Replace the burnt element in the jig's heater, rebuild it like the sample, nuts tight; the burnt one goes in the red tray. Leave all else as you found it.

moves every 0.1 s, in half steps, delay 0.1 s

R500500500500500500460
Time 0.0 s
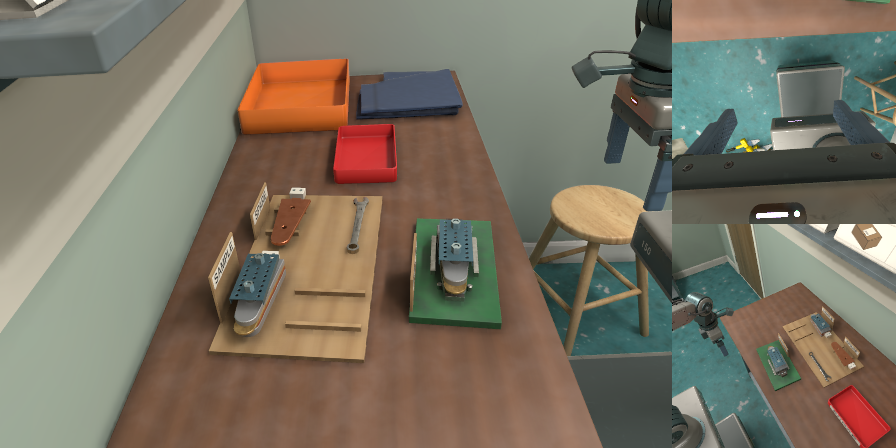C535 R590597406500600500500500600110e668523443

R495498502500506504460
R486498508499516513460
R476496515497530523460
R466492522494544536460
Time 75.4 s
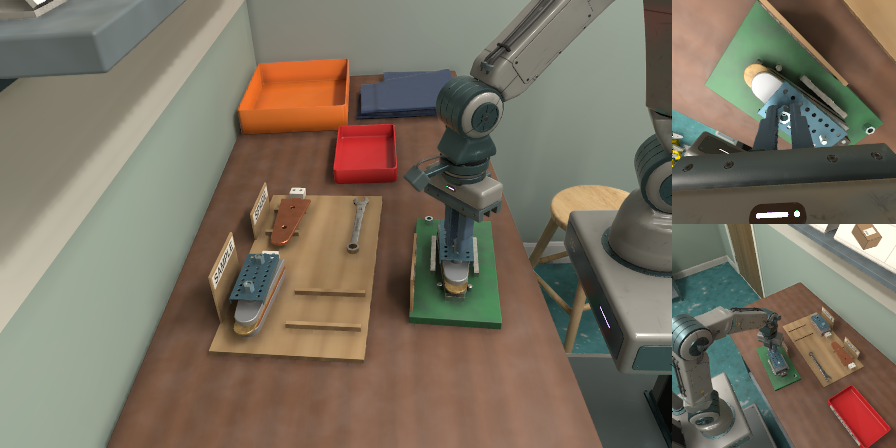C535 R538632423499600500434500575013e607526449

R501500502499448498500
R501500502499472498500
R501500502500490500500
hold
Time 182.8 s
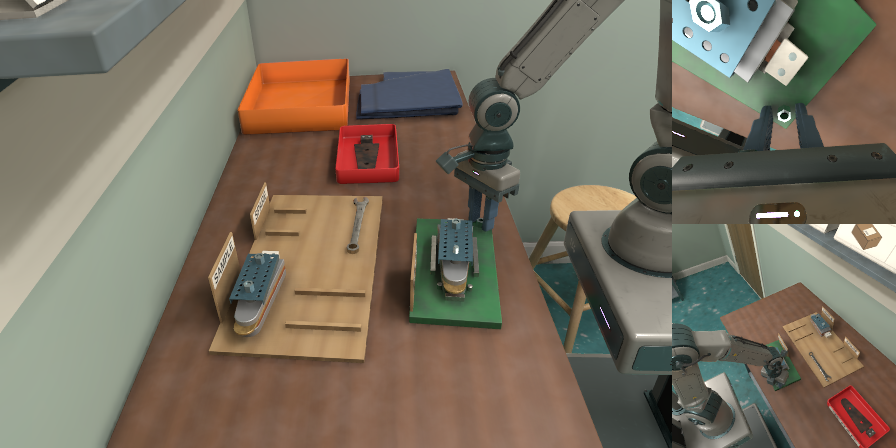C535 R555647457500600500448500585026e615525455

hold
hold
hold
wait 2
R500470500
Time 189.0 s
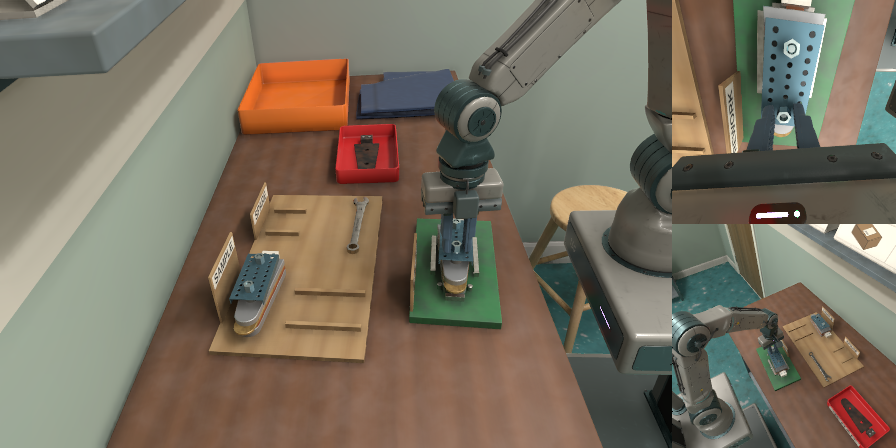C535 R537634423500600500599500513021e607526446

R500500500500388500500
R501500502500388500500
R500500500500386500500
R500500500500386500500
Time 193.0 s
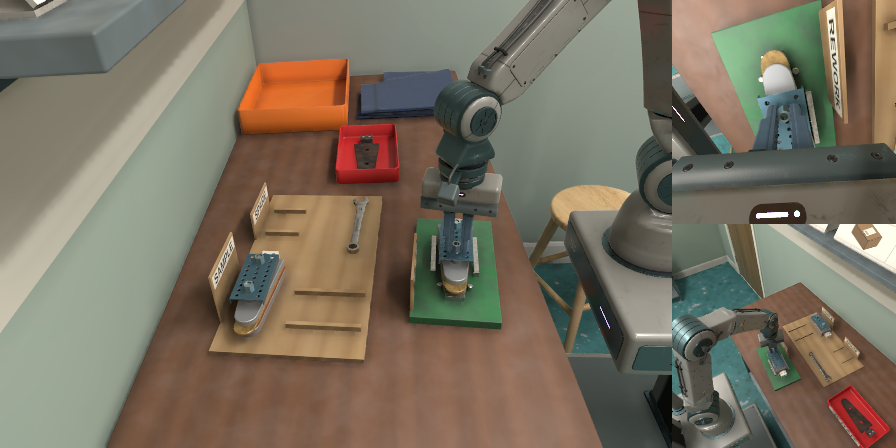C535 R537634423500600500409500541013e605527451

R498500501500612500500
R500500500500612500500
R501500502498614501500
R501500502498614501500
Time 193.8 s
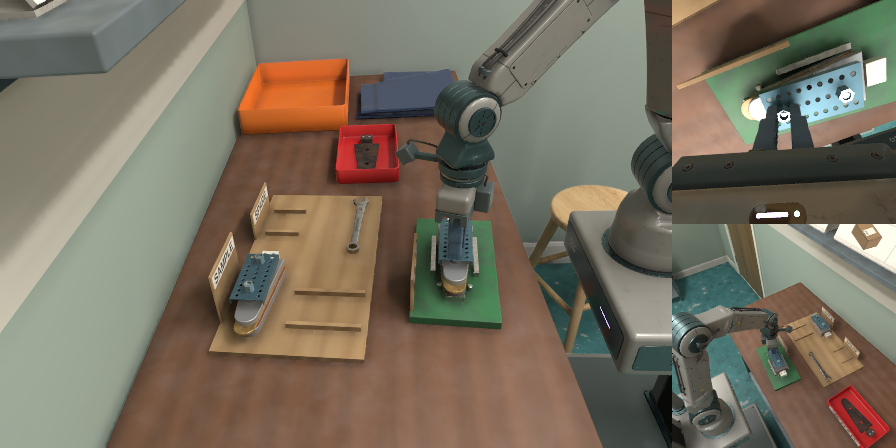C535 R537634423500600500550500587013e606526447

R501500502498614501500
R501500502500614500500
R501500502500614500500
R499500503498614501500
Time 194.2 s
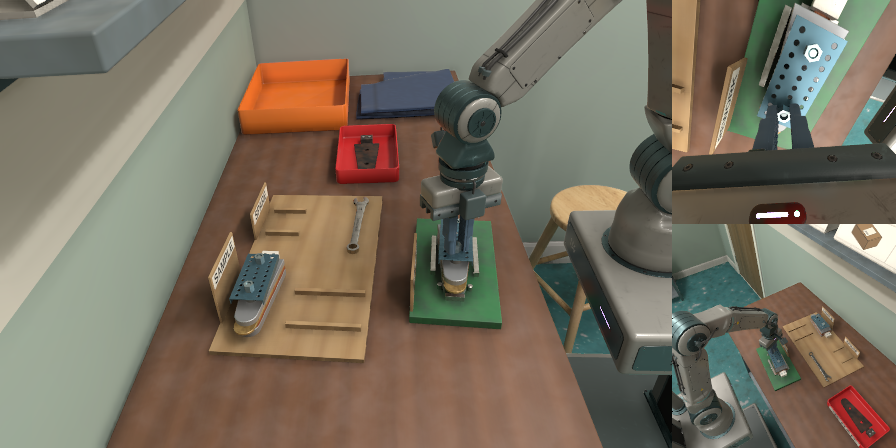C535 R537634423500600500598500521013e606526445

R499500503498610501500
R499500503500590500500
R501500502500566500510
R501500502500536500508
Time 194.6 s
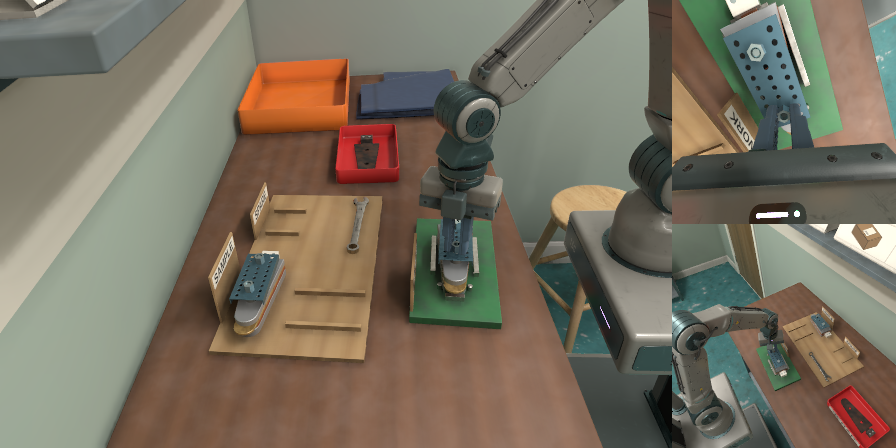C535 R537634423500600500587500451013e607526444

hold
R500500500500502500500
R500500500500492500500
R500500500500452500500
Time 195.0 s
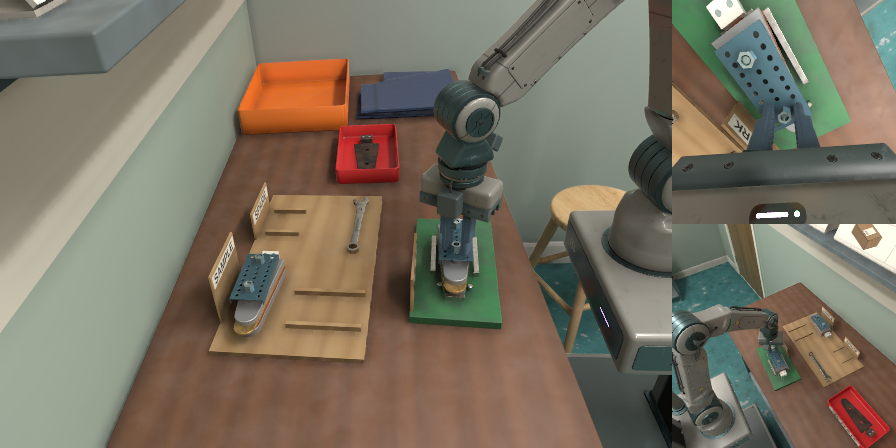C535 R537634423500600500581500442021e607526444

R500500500500410500500e499500512
R500500500500392500500
R500500500500388500500
R499500498500386500500
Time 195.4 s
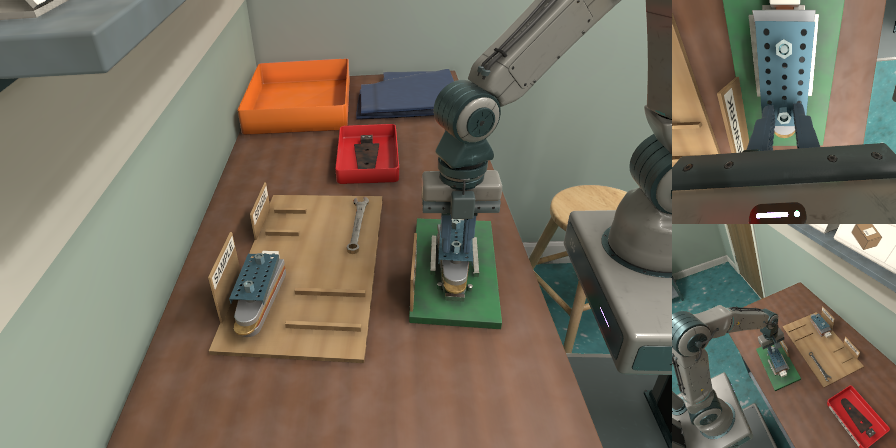C535 R537634423500600500599500512021e606526446

R500500500500386500500
R501500502500386500500
R501500502500386500500
R500500500500386500500
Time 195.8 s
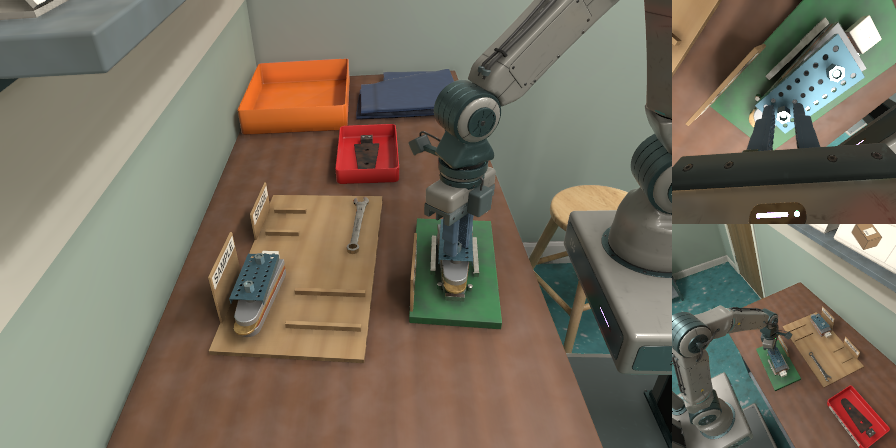C535 R537634423500600500565500576021e606526447

R500500500500388500500
R500500500500388500500
R500500500500386500500
R500500500501386502500
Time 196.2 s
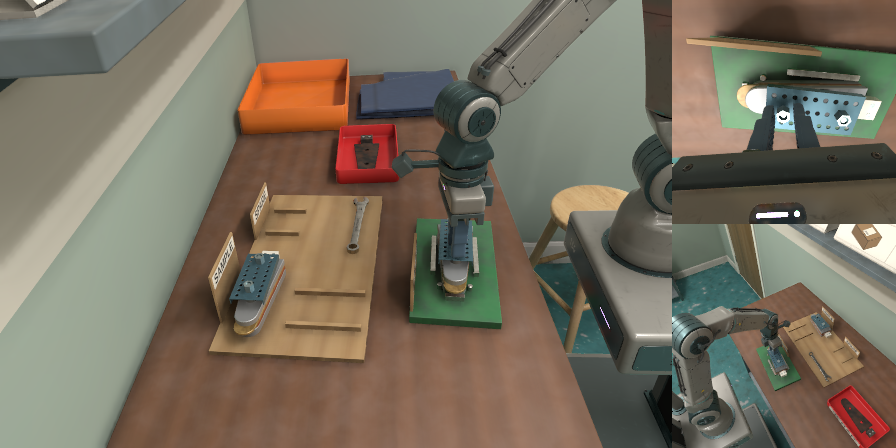C535 R537634423500600500488500599021e606526448

R500500500501386502500
R500498500500386500500
R498500501500386500500e494502516
R500500500500386500500
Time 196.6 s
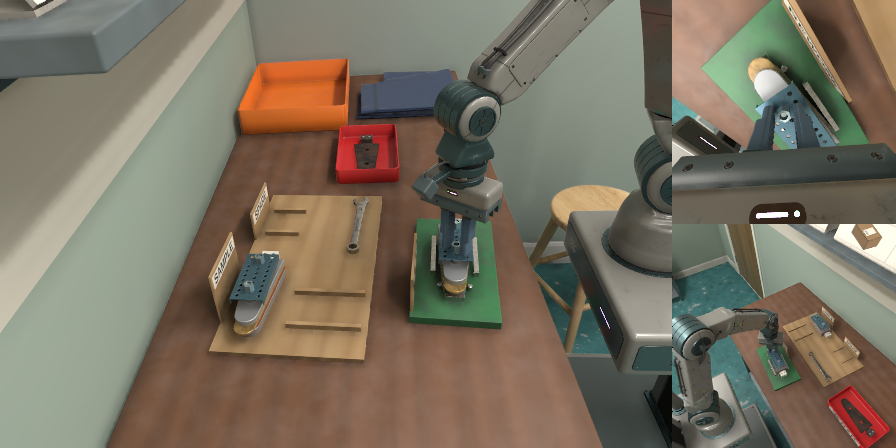C535 R537634423500600500418500557021e605526449

R501500502501388502500
R500500500501388502500
R500500500502386499500
R500500500502386499500
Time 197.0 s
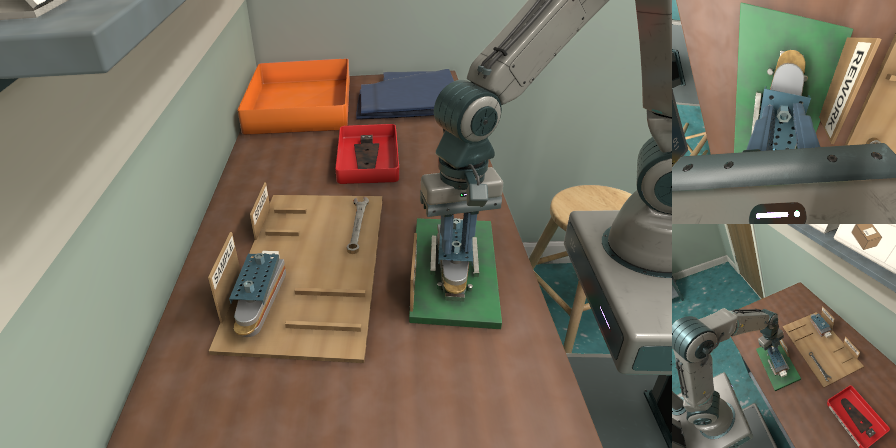C535 R537634423500600500403500478021e605527452

R500500500500386500500
R501500502499386503500e495502522
R500500500500390500500
R500500500500410500500
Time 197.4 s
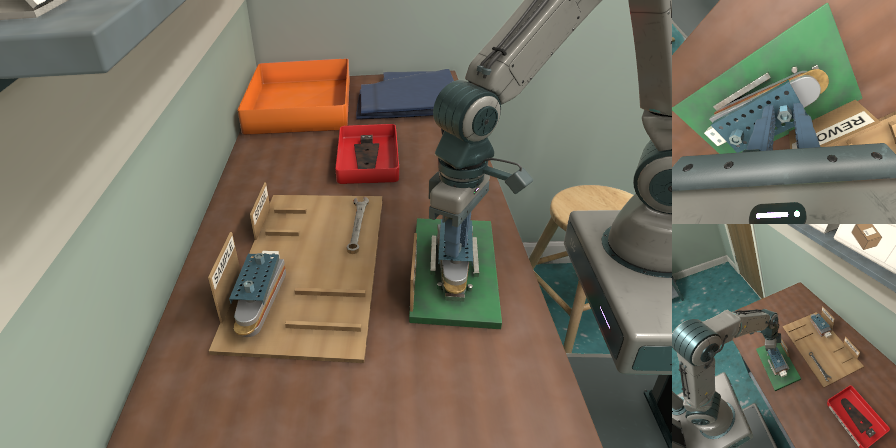C535 R537634423500600500452500412021e603527456

R499500498500434500500
R500498500500464500500
R500500500500488500500
R500500500
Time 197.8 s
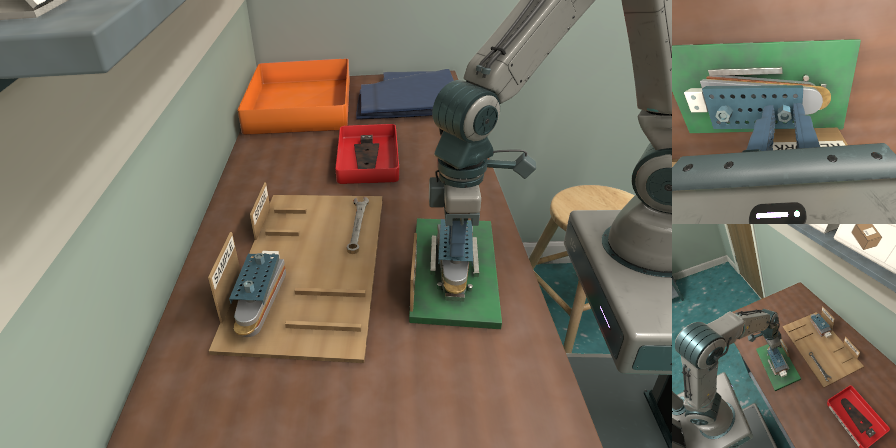C535 R537634423500600500491500400021e602528459

R503500501500500500486
hold
R501500502
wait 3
R500500500500548500500
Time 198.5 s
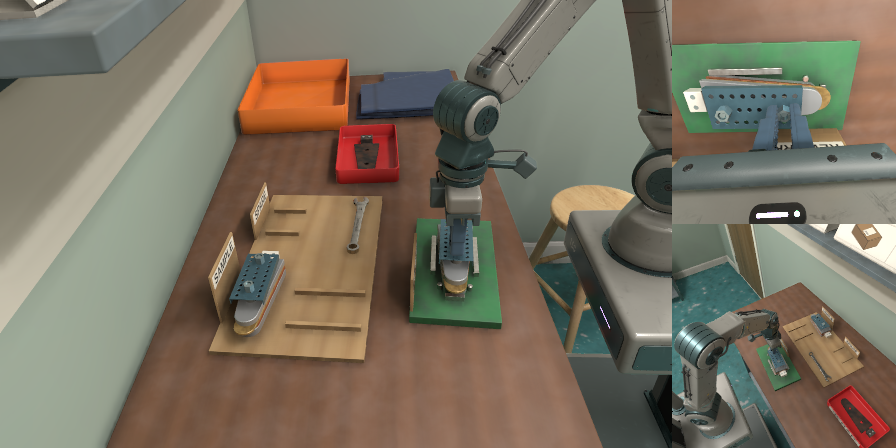C535 R537634423500600500491500400013e602528459

R500500500500594500500
R500500500500612500500
R500500500500612500500
R500500500500614500500
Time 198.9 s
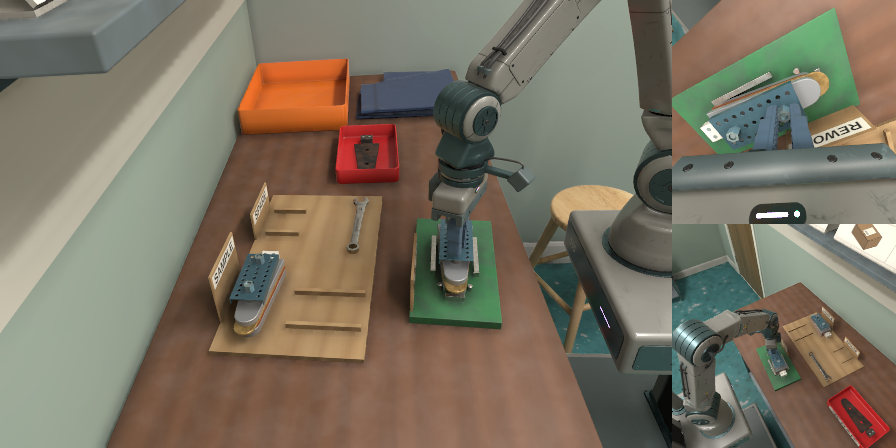C535 R537634423500600500441500419013e603527456

R500500500500614500500
R498500501500614500500
R498500501498614501500
R498500501498614501500
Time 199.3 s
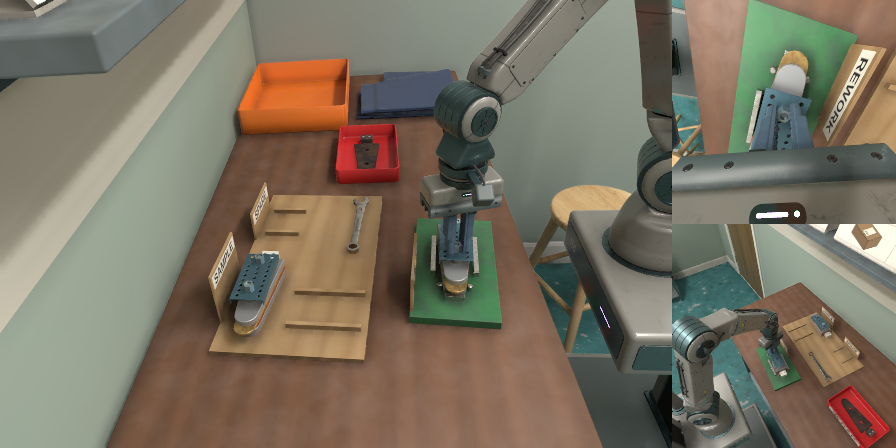C535 R537634423500600500401500490013e604527452

R500500500500612500500
R500500500500612500500
R500500500500614500500
R500500500500614500500
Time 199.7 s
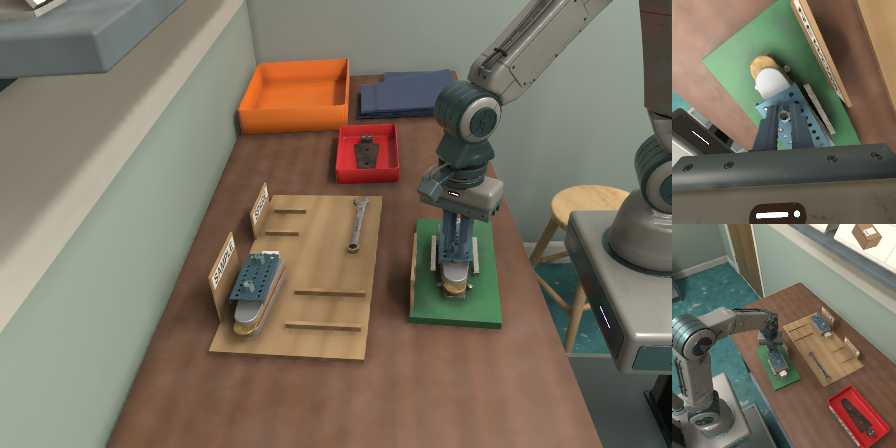C535 R537634423500600500433500574013e605526449

R500500500498614501500
R500500500498614501500
R499500503498614501500
R499500503498614501500
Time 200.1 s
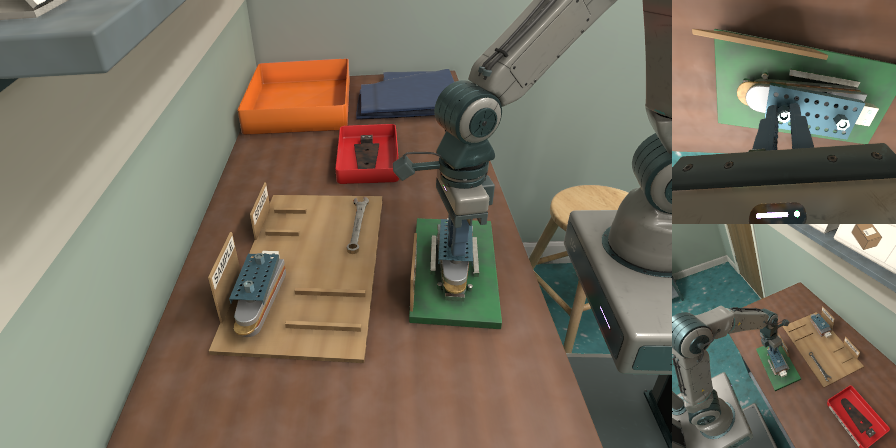C535 R537634423500600500511500599013e606526447

R499500503498614501500
R499500503498614501500
R499500503498614501500
R501500502498612501500
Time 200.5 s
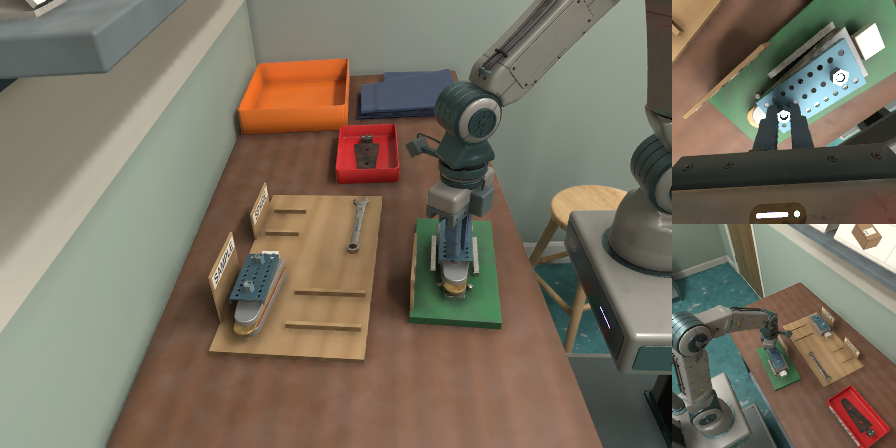C535 R537634423500600500574500567013e606526446

R501500502500612500500
R501500502500614500500
R499500503498612501500
R499500503498592501500
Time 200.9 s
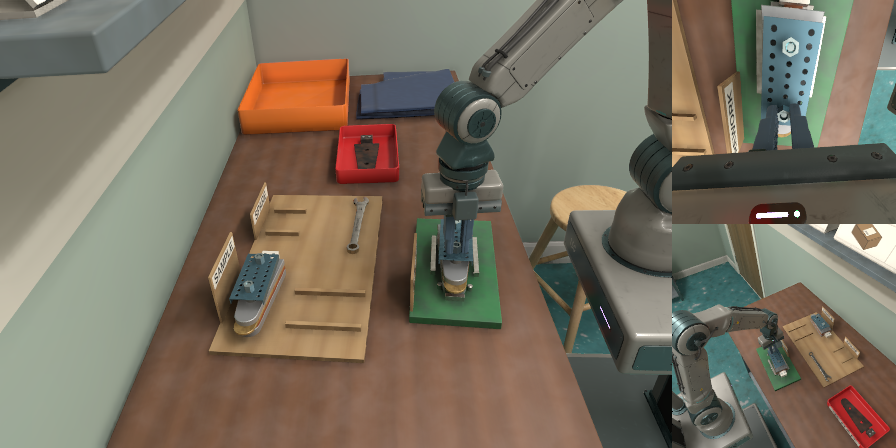C535 R537634423500600500600500490013e606526445

R501500502500566500510
R501500502500536500508
hold
R500500500
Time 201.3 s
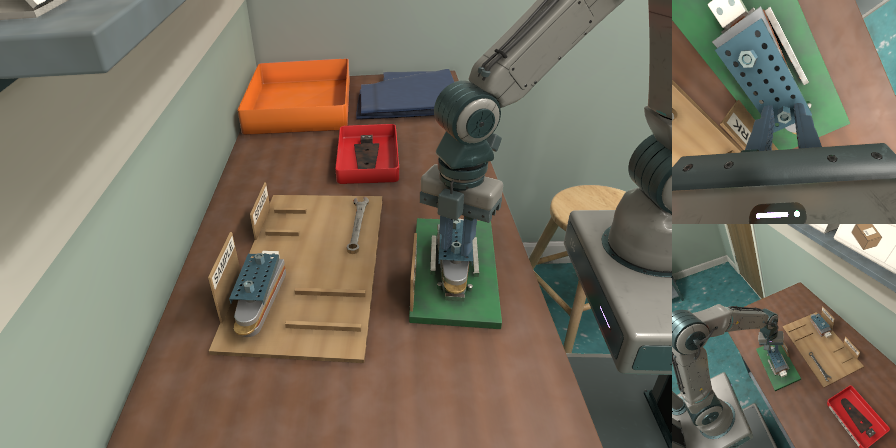C535 R537634423500600500582500443021e607526444

R500500500500492500500
R500500500500454500500e498502510
R499500498500412500500
R498500501500390500500
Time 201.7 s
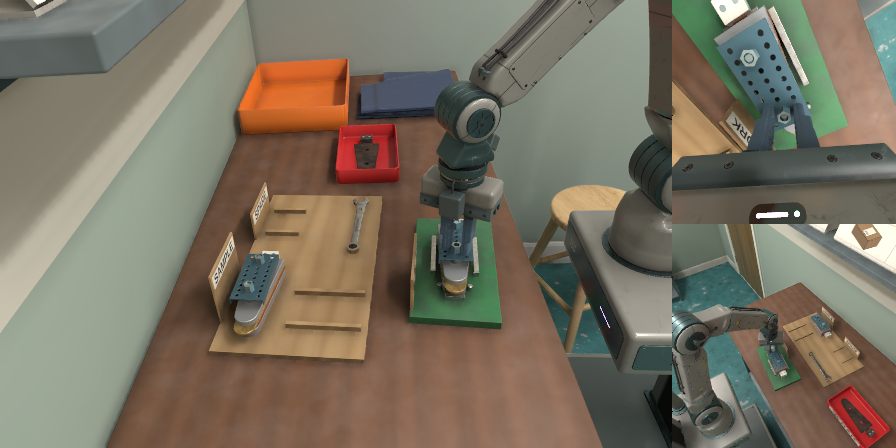C535 R537634423500600500589500454021e607526445

R500500500500386500500
R500500500500386500500
R501500502500386500500
R500500500500386500500
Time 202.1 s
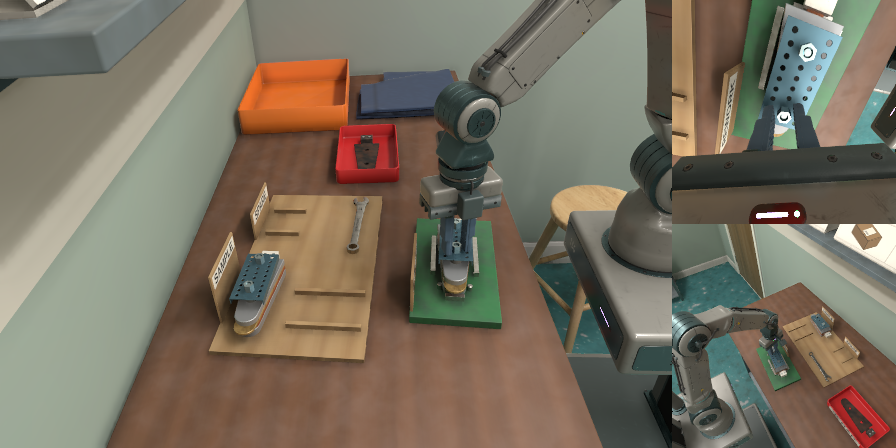C535 R537634423500600500594500533021e606526446

R500500500500388500500
R500500500500388500500
R500500500501386502500
R500500500501386502500
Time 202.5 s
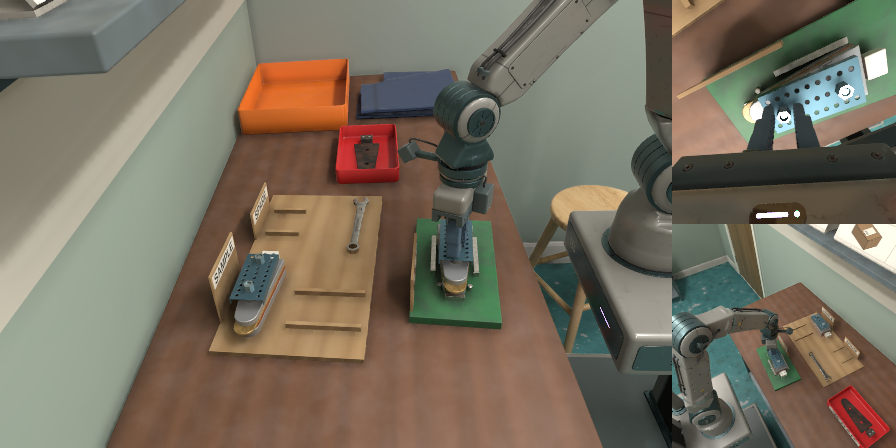C535 R537634423500600500539500592021e606526447

R500500500502386499500
R500500500502386499500
R500500500500386500500
R501500502500388500500
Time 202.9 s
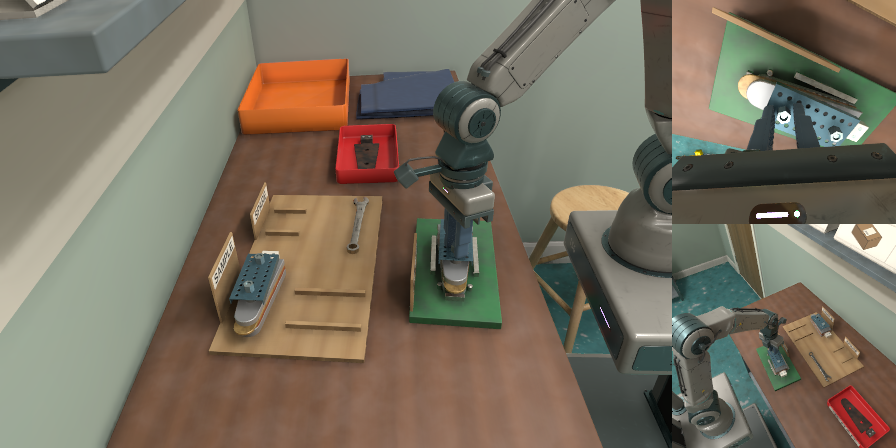C535 R537634423500600500457500590021e605526449

R501500502500388500500e496502515
R500500500500386500500
R500500500501386502500
R500500500501386502500
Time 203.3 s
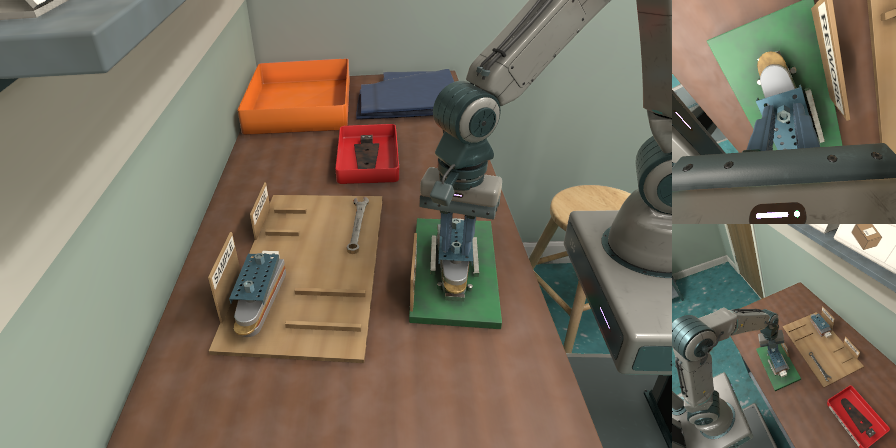C535 R537634423500600500404500529021e605527451

R500500500500386500500
R500500500500386500500
R500500500500388500500
R501498502501388502500
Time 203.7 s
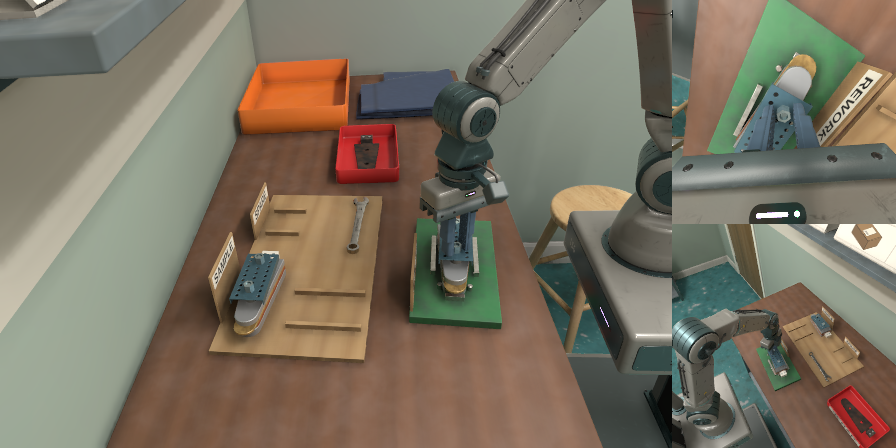C535 R537634423500600500414500448021e604527454

R500498500501390502500e493504523
R500500500500408500500
R500500500500434500500
R500500500500464500500
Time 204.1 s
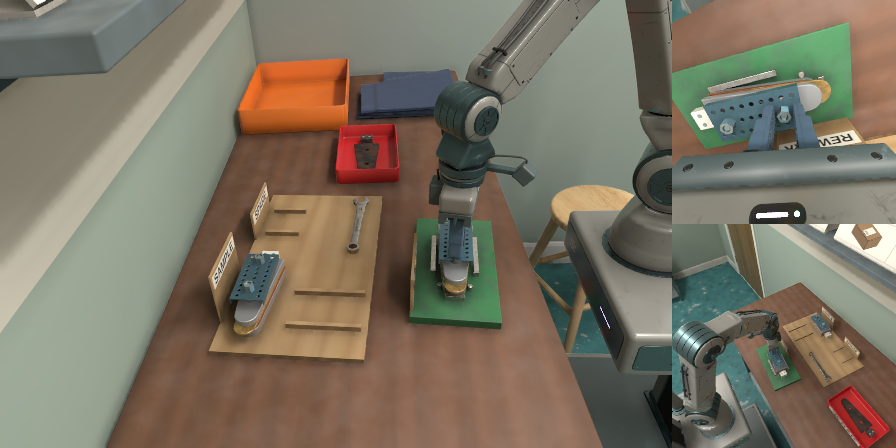C535 R537634423500600500475500403021e602528458

hold
hold
R500500500500500500486
hold
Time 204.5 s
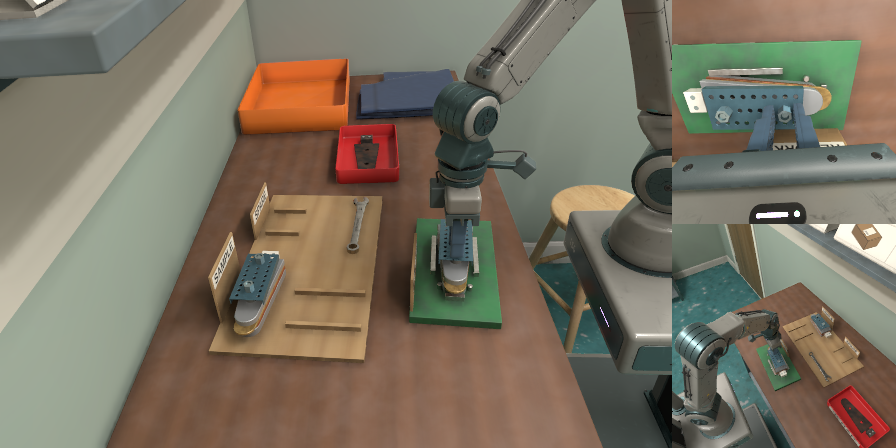C535 R537634423500600500490500400021e602528459

hold
hold
hold
hold
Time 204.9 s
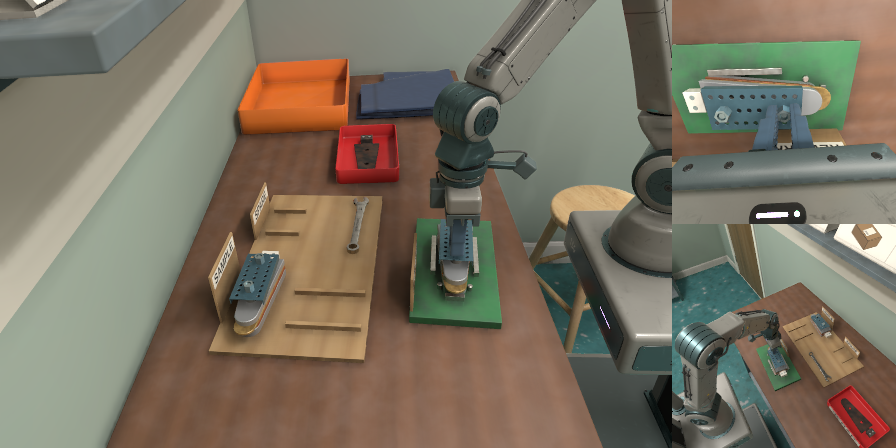C535 R537634423500600500491500400013e602528459

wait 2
R500500500500546500500
R500500500500594500500
R500500500500614500500
R500500500500614500500
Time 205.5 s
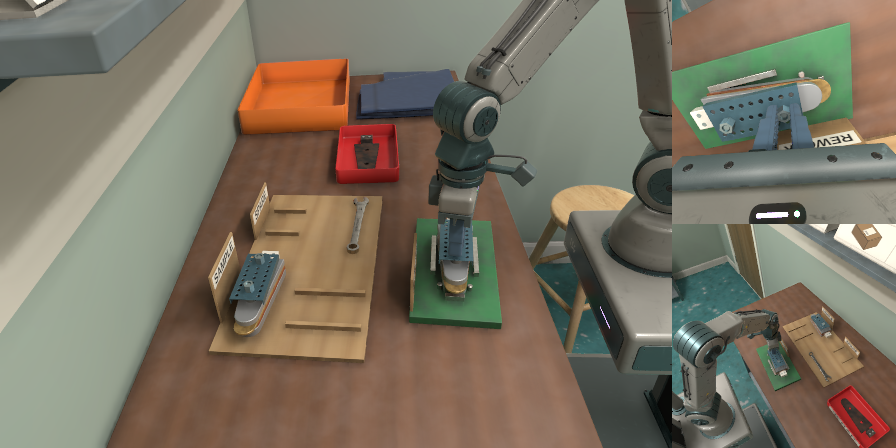C535 R537634423500600500449500414013e603527456

R500500500500612500500
R500500500500612500500
R500500500500614500500
R500500500498614501500
